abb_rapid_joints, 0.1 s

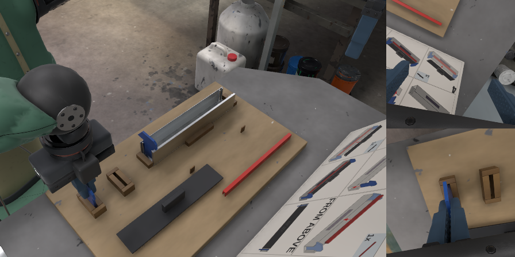R joints 130 44 -119 129 -67 74 -93, 570 -138 76, 0 0 -100, 22 98 0, 3. L joints 127 38 -112 80 117 -97 38, 858 266 282, 0 0 -100, 0 100 0, 110. Torso joints 490. Camera 868 -311 581, -33 58 -75, 85 53 5
T_ROB_R: MoveAbsJ [130.2,44.1,-118.7,129.0,-67.5,74.2,-92.9], vmax, fine, tool0;
T_ROB_R: g_MoveTo 3.5;
T_ROB_L: MoveAbsJ [126.8,37.6,-111.7,79.6,117.3,-97.1,38.3], vmax, fine, tool0;
T_ROB_L: g_MoveTo 110.0;
Set_torso [489.5];

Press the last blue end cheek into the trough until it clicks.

T_ROB_R: MoveAbsJ [132.3,43.5,-116.7,127.3,-63.9,76.7,-93.9], vmax, fine, tool0;
T_ROB_R: g_MoveTo 0.2;
T_ROB_L: MoveAbsJ [126.8,37.7,-111.7,79.8,117.2,-97.0,38.3], vmax, fine, tool0;
Set_torso [491.0];
